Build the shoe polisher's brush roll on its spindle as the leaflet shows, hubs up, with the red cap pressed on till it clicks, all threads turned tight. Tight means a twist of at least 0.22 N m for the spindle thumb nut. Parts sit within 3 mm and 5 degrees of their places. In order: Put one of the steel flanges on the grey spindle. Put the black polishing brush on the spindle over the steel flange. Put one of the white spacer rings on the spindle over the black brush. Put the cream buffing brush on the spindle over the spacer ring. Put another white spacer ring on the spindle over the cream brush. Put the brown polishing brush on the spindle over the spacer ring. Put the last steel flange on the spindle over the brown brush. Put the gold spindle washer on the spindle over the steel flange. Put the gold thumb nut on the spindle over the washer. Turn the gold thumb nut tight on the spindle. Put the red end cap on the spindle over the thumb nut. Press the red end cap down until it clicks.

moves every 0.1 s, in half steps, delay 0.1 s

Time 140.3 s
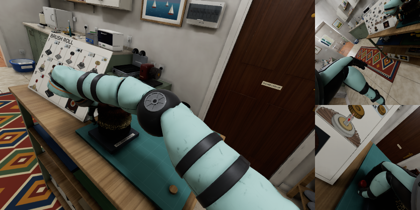C528 R457584365500600500569500573020t512517605i513562605m506536563e506532310 L406532225500600500553500415080t513510603i518411604m503410605e387534156 E467514

hold
hold
Rt501506500i500496500
R504498498
Rt500506500i500495500
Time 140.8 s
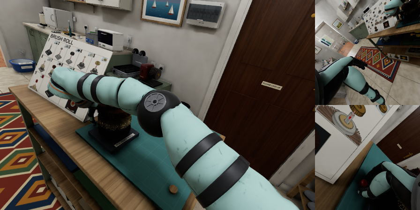C528 R457585364500600500569500573017t513519605i513560605m506536563e506532310 L406532226500600500553500415080t513510603i518411604m503410605e387534156 E467514

Rt500505500i500495500
Rt500504500
Rt500504500i500495500
Rt500505500i500495500
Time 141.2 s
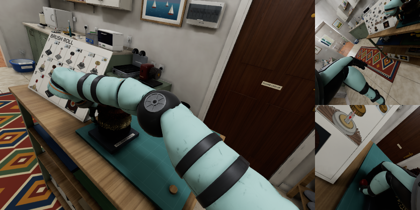C528 R457585364500600500569500573009t513524605i513555605m506536563e506532310 L406532226500600500553500415080t513510603i518411604m503410605e387534156 E467514

Rt500503499i500497499m500500499
Rt500507498i501493498m500500498
Rt501511496i502490496m500500497
R506488498
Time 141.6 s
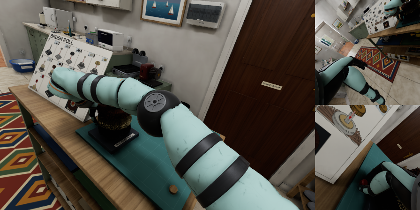C528 R457585364500600500569500573007t513526605i513554605m506537561e506532310 L406532226500600500553500415080t513510603i518411604m503410605e387534156 E467514

R506472500t501511497i502489497m500500497
R510456504i501490497
R516442509m500500497
R529434517
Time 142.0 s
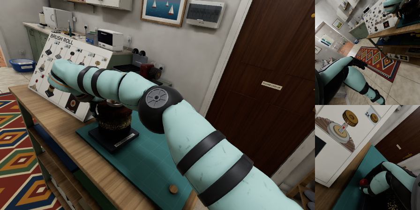C528 R458578365500600500569500573006t513526604i513553605m506537558e506530309 L406532225500600500553500415080t513510603i518411604m503410605e387534156 E467514

R541428524
R551424526m500500497
R557420521
R556420508
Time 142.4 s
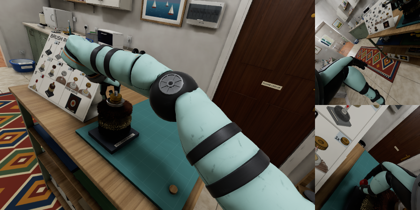C528 R466563371500600500569500573006t513526604i513553605m506537555e511522310 L406532226500600500553500415080t513510603i518411604m503410605e387534156 E467514

R550422488
R537424466m500501499
R524424447
R511430433
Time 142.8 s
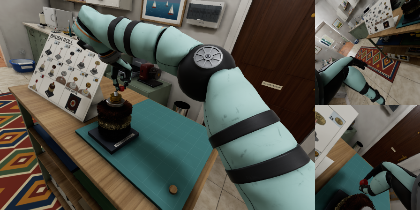C528 R475546368500600500569500573007t513526604i513553605m506537554e521510309 L405532225500600500553500415080t513510603i518411604m503410605e387534156 E467514

R501440430
R495456438
R494474454
R495492470
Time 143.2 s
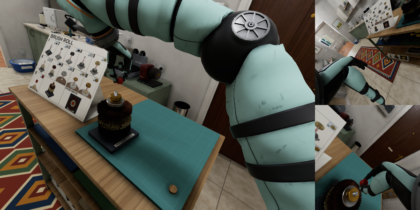C528 R475535354500600501569500573007t513526604i513553605m506538553e526499303 L405532226500600500553500415080t513510603i518411604m503410605e387534156 E467514

R497506482
R502510490
hold
hold
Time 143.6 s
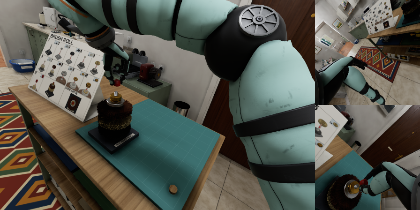C528 R474536351500600500569500573007t513526604i513553605m506538553e527497302 L405532226500600500553500415080t513510603i518411604m503410605e387534156 E467514

hold
R502506500496500502500
R502514500494500506500
R502516500494500506500
R504514500494500504500
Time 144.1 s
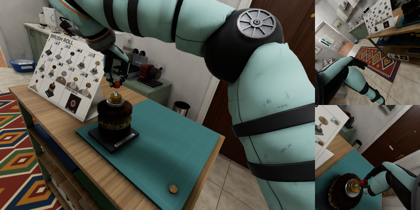C528 R474538351498600498569503573007t513526604i513553605m506538553e527498303 L405532226500600500553500415080t513510603i518411604m503410605e387534156 E467514

R504512500
R504510500498500502500
R502512498
R502512498
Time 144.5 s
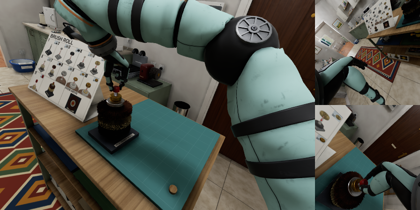C528 R474541351496600495569506572007t513526604i513553605m506538553e528500305 L405532226500600500553500415080t513510603i518411604m503410605e387534156 E467514

hold
hold
R504498498
hold
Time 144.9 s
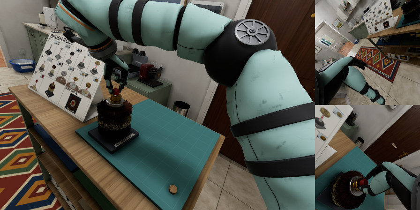C528 R474543351496600495569507572007t513526604i513553605m506538553e528500306 L405532226500600500553500415080t513510603i518411604m503410605e387534156 E467514

Rt500509498i501492498
Rt500503499i500497499
Rt500499500i500501500
Rt500499500i500501500
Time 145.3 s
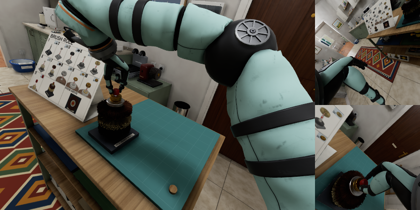C528 R474543351496600495569507572008t513526605i513554605m506538553e529500306 L405532226500600500553500415080t513510603i518411604m503410605e387534156 E467514

Rt500498500i500502500
R504498500t500498500i500502500
Rt500493500i500506500m500500501
Rt500493500i500506500m500499505
Rt500494500m500499506
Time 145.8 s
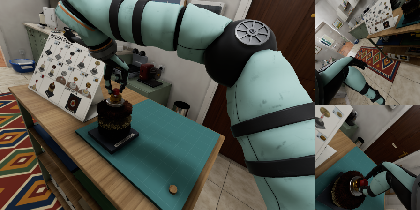C528 R474543351496600495569507572013t513522605i513557605m506538553e529500306 L405532226500600500553500415080t513510603i518411604m503410605e387534156 E467514

Rm500499506
Rm499500504
Rm499500503
R502494498
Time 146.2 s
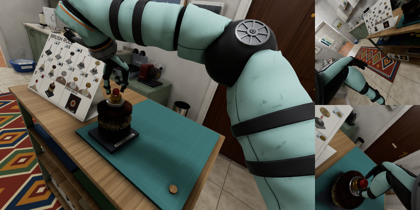C528 R474543351496600495569507572020t513517605i513562605m506536560e529500306 L405532226500600500553500415080t513510603i518411604m503410605e387534156 E467514

R502482496m500500501
R498472492
R491474484
R485482481
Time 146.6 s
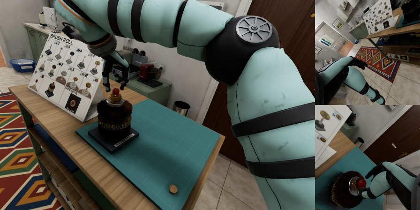C528 R473540350496600494569507572020t513516605i513562605m505536562e528499304 L405532226500600500553500415080t513510603i518411604m503410605e387534156 E467514

R487492483
R491502488
R498508494
R502512498e501514512
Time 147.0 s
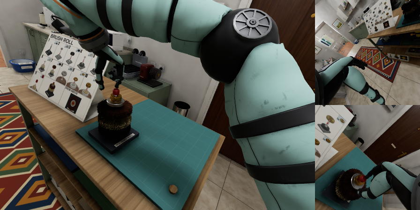C528 R470539347496600495569507572020t513516605i513562605m505536562e525499303 L405532226500600500553500415080t513510603i518411604m503410605e387534156 E467514

R504514498
R504520500
Ri499501501
hold
